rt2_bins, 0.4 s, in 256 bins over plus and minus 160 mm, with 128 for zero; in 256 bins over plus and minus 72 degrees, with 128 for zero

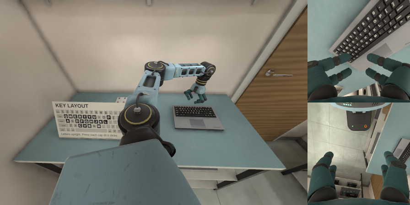R 285 -6 1236, 0 0 -100, 0 100 0, 112, tips 19 -66 131, 19 66 131, -19 66 131, -19 -66 131. L 437 524 915, -14 -8 -99, 51 -86 0, 30, tips 19 23 109, 19 -23 109, -19 -23 109, -19 23 109. Base. Head 77 42. Camera 71 84 1377, 16 72 -68, 98 -22 0

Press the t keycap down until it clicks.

0 128 128 128 128 128 128 0 128 128 128 128 128 128 128 128 128 128 128 128 126 120 179 135 118 128 186 128 128 128 128 128 128 128 128 128 128 128 128 128 128 128 128 128
